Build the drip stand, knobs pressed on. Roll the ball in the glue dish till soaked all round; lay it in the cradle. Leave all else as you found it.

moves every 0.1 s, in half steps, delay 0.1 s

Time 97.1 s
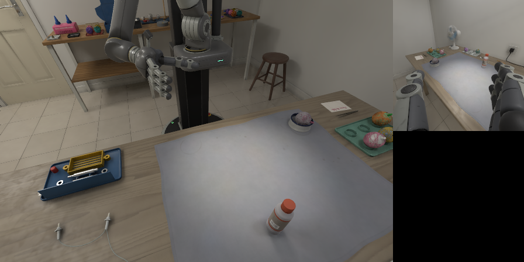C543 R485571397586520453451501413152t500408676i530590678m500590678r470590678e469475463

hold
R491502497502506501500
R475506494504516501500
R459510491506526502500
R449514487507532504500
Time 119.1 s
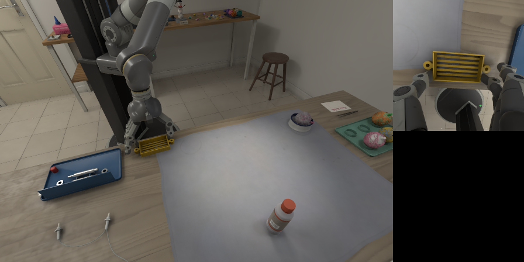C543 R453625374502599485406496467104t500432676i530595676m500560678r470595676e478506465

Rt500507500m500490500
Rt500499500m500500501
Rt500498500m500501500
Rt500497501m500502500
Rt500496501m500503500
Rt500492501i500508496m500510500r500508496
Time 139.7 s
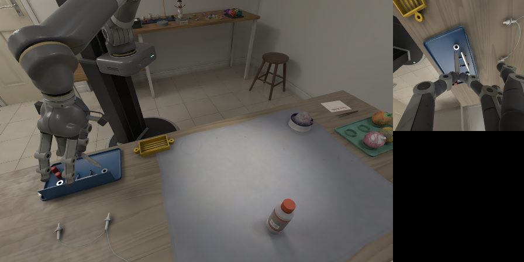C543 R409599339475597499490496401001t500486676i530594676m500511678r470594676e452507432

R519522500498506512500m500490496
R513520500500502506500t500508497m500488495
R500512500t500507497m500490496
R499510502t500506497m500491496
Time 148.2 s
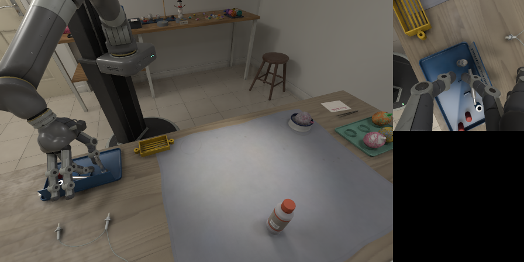C543 R409619342533594491485495401010t500483676i530625657m500516678r470624657e424500422

R471500486494490487500
R456498481492486480500
R449496477489484477500
R447498476489484475500
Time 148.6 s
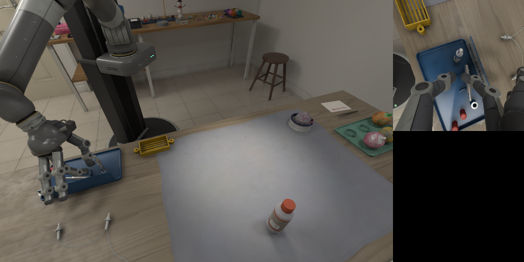C543 R402618339543589489493491401010t500483676i530625657m500516678r470624657e410503418

R449498477491486476500
R458498482492488480500e438536477
R468498487492490485500
R478500491495494490500
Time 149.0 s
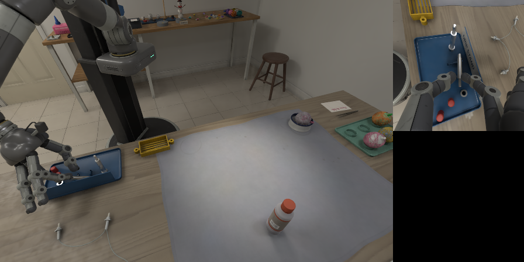C543 R392618334558581489502485401010t500483676i530625657m500516678r470624657e396511413

R482500492496496492500
hold
hold
R500500500
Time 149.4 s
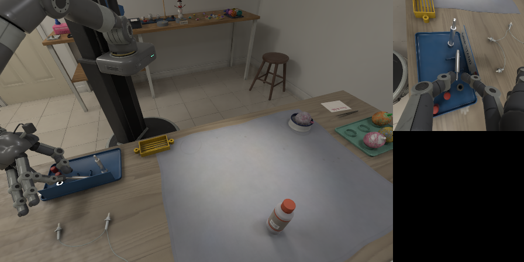C543 R390618333562578489504483402010t500483676i530625657m500516678r470624657e392513412

hold
hold
hold
R500506500497500497500
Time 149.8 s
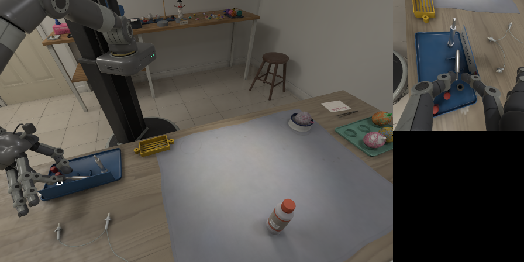C543 R389618333562578489504483402010t500483676i530625657m500516678r470624657e392513412

R500512500496500492500
R497518501495498490500
R497518501494498487500
R497516501495498490500
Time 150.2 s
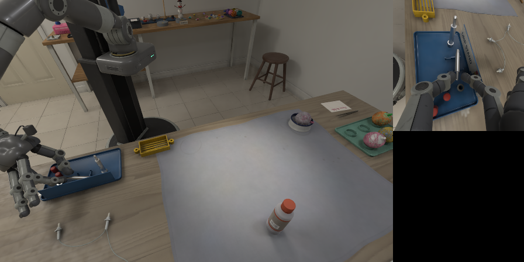C543 R389621333567573487504479402010t500483676i530625657m500516678r470624657e388516411

R497514501496498492500
R500510500496500494500
R500508500497500495500
hold
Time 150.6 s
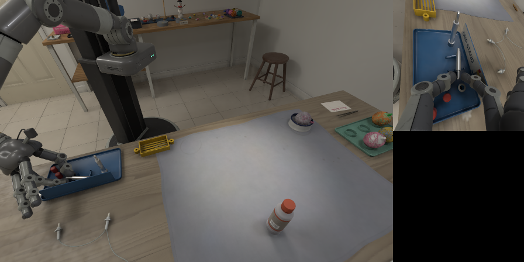C543 R389623333571569485503476403010t500483676i530625657m500516678r470624657e385519410

hold
hold
Rt500505500m500495500
hold
Rt500505500m500495500
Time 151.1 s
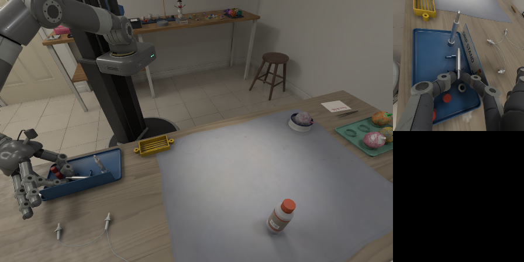C543 R389624333571569486504476403006t500484676i530625657m500514678r470624657e385519410

Rt500501499m500498499
Rt500505497i500497503m500491496r500497503
Rt500510495i500493506m500483492r500493506
Rt500513494i500493506m500480490
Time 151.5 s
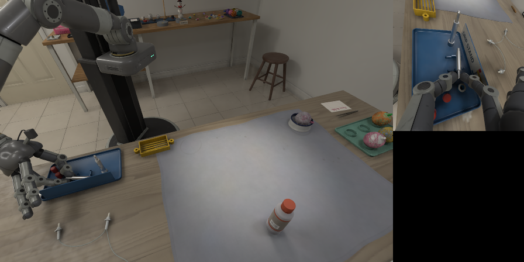C543 R389624333571569486504476403003t500486676i530624658m500512678r470624658e385519410

Ri500492506m500481491r500492506
Ri500492506r500492506
Ri500492506r500492506
Ri500492505r500492505
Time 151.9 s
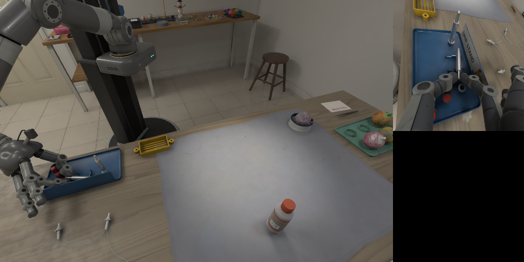C543 R389624333571569486504476403001t500487675i530614665m500511677r470614666e385519410

Ri500492505r500492505
Ri500492505r500492505
R500498500499500502500i500492505r500492505
R502494501499500508500i500492505r500493504
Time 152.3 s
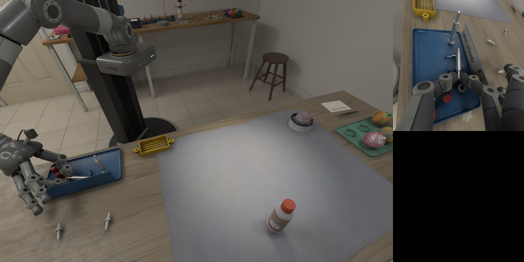C543 R389624333571569485504476403001t500487675i530605671m500511677r470604672e385519410

R504490501499500515500
R508486501499500521500
R508484501500500525500
R511482499499498529500r500498501
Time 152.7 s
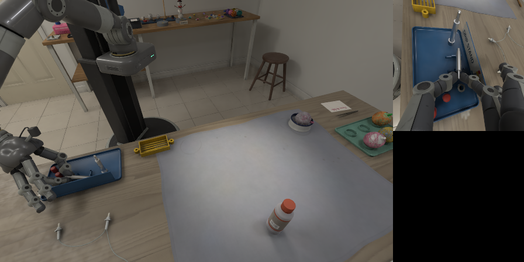C543 R390621333562577485506476403001t500487675i530598675m500511677r470599675e393512412

R515480501498498533500
R516476501499500535500
R518474502498500537500
R521474501498500537500
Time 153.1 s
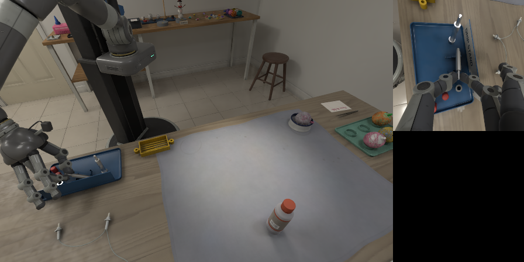C543 R392617333542589484512477403001t500487675i530598676m500511677r470598676e408503418

R523476501498500537500
R525478502500500538500
R527480502500500538500
R529482501498500537500e593502531
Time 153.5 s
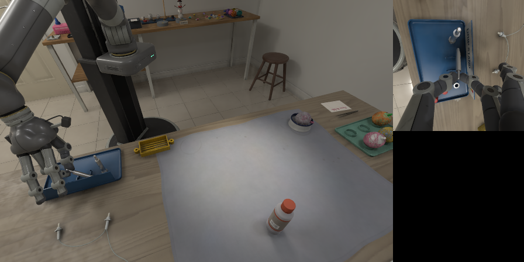C543 R397612333516597483518480404001t500487675i530598676m500511677r470598676e426498424

R529484501498500537500
R531486502498500537500
R527486501499500534500
R519482500501500523500
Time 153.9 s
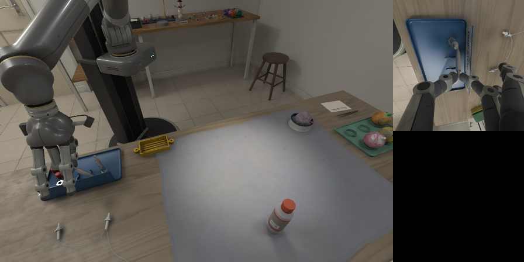C543 R402609333489598481523484404001t500487675i530598676m500511677r470597676e444501431

R509474499501500515500
R503466499501500515500
R489468496502506513500
R460480493506512508500
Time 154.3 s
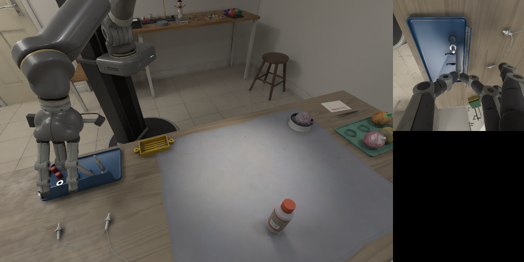C543 R404602333476595482524488404001t500487675i530598676m500511677r470597676e450503433

R436488489508516503500
R430494487508518501500
R432496488508516501500
R434496489507516498500
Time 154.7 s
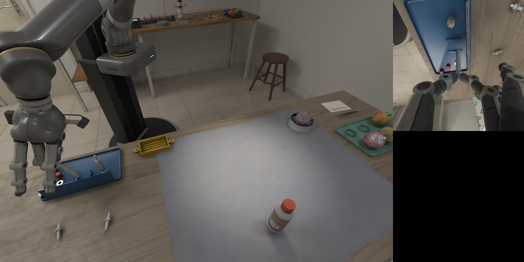C543 R390600331472596490512494401001t500487675i530598676m500511677r470597676e443507425

R442496491505514497500
R456496494504512499500
R468498496504508501500
R474498496502506501500
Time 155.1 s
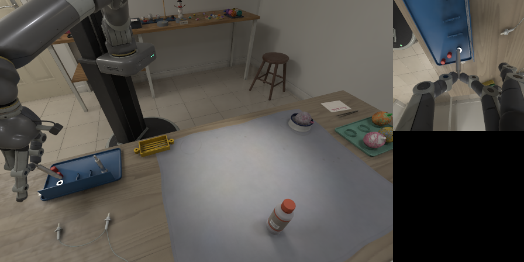C543 R379599329472596497502498400001t500487675i530598676m500511677r470597676e436511419

R484498497
R494498500500502500500
hold
hold
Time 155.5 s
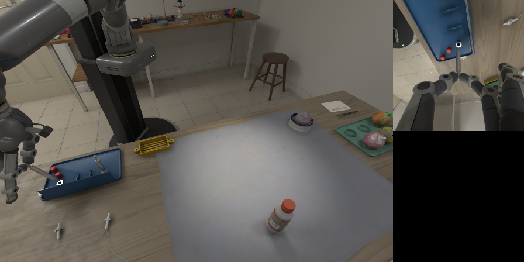C543 R376599329472596499500499400001t500487675i530598676m500511677r470597676e435512418

R510510501498502506500
R519520500498506512500e539526502
R517522499
R506516500
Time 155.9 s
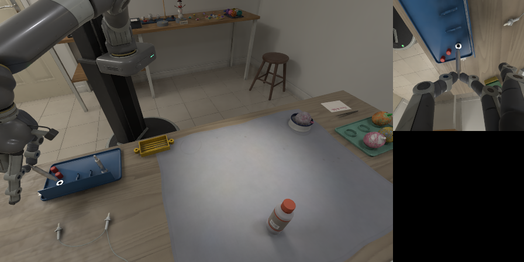C543 R379602329467595499497498400001t500487675i530598676m500511677r470597676e440515418

R497510501
R500508500
R498506499
R496504501499500502500
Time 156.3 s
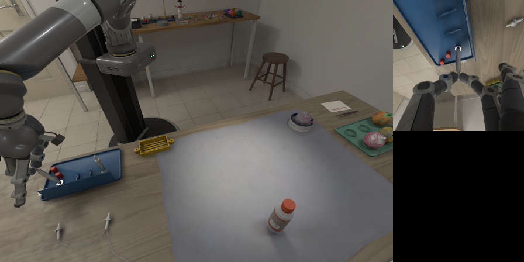C543 R379604329467594499497498400001t500487675i530598676m500511677r470597676e440516418

R499500502499500504500
R506500500499500510500
R515498501500500519500
R523498501499500527500
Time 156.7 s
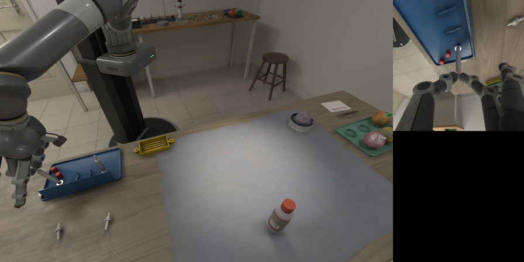C543 R379604329462593498497497400001t500487675i530598676m500511677r470597676e444519419

R529500501498500531500
R529502501498500531500
R527506502499500529500
R523506501500500525500
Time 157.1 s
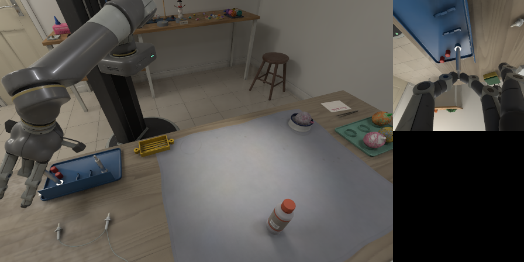C543 R384604329443582497498495400001t500487675i530598676m500511677r470597676e457528423

R516508501501500517500
R506508500499500508500
R502506501
R502504501
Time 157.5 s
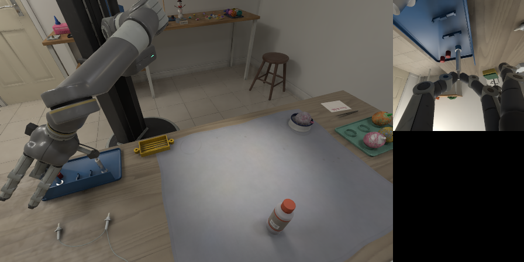C543 R387606329434575497498495400001t500487675i530598676m500511677r470597676e461533424

hold
hold
hold
Rt500506498m500490496
Rt500501500m500499500
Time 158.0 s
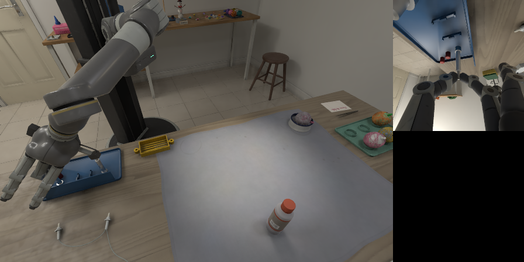C543 R387606329434575497498495400001t500487675i530598676m500511677r470597676e461533424

Rt500498500m500501500
Rt500497500m500502500
Rm500502499
hold
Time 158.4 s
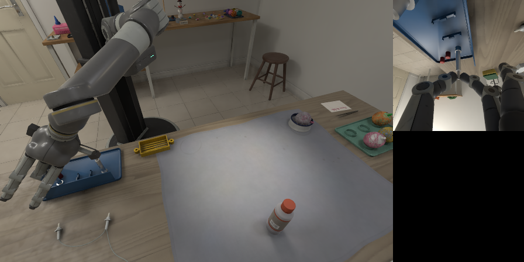C543 R387606329434575497498495400006t500484675i530598676m500514678r470597676e461533424

Rt500499500
Rt500498500i500513492m500502501r500513492
R500496500t500491500i500515491m500509501r500520487
R500486500t500483500i500516490m500517501r500520487
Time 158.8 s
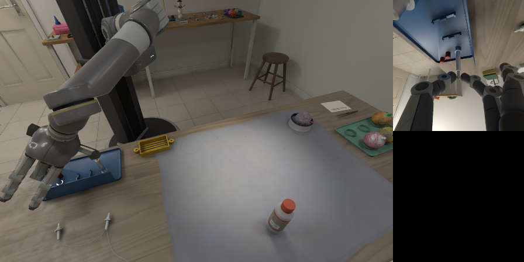C543 R387606329434575497498495400012t500481676i530607670m500517678r470607670e461533424

R500476500t500476500i500514490m500524500r500515489
R500468500t500472500i500511491m500527500r500509493
R498472499t500470500i500508493m500529500r500506495
R500486500t500470500i500505495m500529500
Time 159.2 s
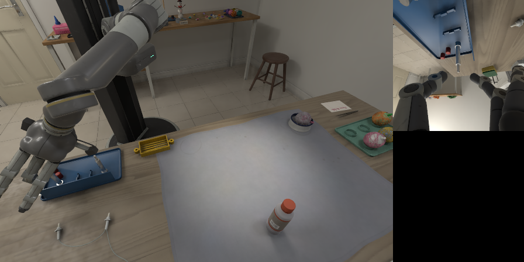C543 R387600329434575497498495400069t500454676i530621660m500546678r470622659e460530424

Rt500473500i500503497m500526500r500502498
Ri500502498
Rm500508499
R497500501
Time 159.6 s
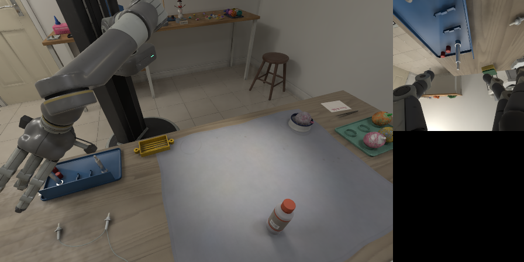C543 R387600329434575497498495400119t500429676i530624657m500571678r470624657e460530424

hold
hold
R516500509499506497500
R533502521496512492500e516500514
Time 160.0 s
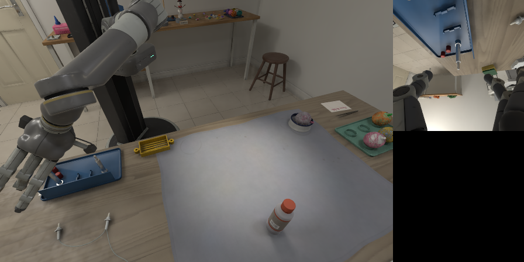C543 R388600330435576498496495400121t500427676i530624657m500571678r470624657e461529425

R547502530491518489500e521492520
R555504537490524486500e520484523
R556504540490526484500e518484523
R555504537491528482500
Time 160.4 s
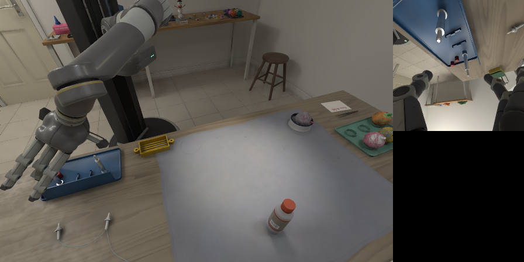C543 R400601338443582502480488403121t500427676i530624657m500571678r470624657e466527430

R551504536489528482500
R548504533489528482500
R548504533491528482500
R546504532491528482500
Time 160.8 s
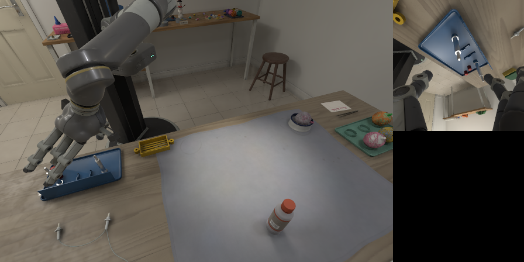C543 R411602345455589506458485411121t500427676i530624657m500571678r470624657e468523435

R546504532489528482500
R546504532489526484500
R544504532489526484500e518486529
R544504532489528482500e517486531
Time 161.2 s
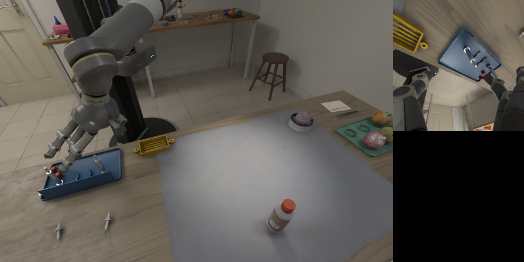C543 R422603353469595506438484423121t500427676i530624657m500571678r470624657e472519441

R544504533491528482500e515486530
R546504534491526482500
R548506533489526482500
R548508535489528482500
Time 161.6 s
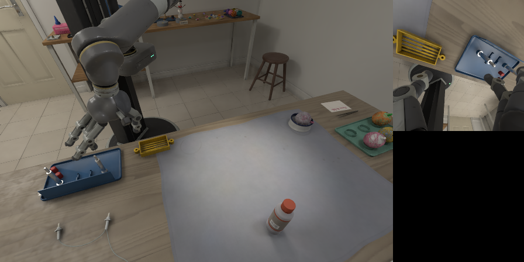C543 R432604360483598503421488439121t500427676i530624657m500571678r470624657e476515449

R549512535489528484500
R551514536489526484500
R553518538490524484500e527504547
R549522535492522485500
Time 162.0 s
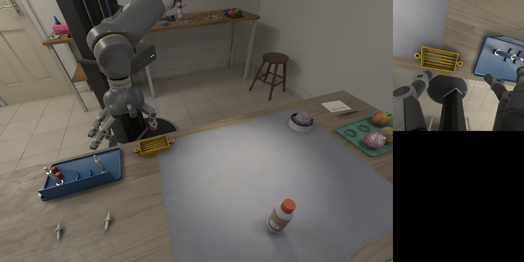C543 R444607368495600496410494458121t500427676i530624657m500571678r470624657e481514460

R541524528494518487500
R532520523494512492500
R525516519496510494500
R518512515497508495500
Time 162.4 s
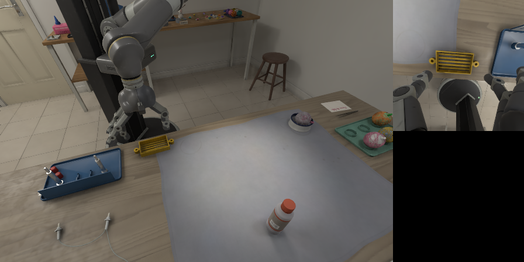C543 R452612373502600492405499468121t500427676i530624657m500571678r470624657e485516467

R510506508
hold
hold
R502522501
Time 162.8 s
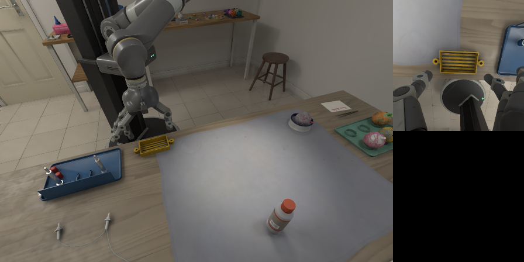C543 R453613374503600492405500470121t500427676i530624657m500571678r470624657e486516468

R502544501
R500548500500498500500
R498538499
R499530502
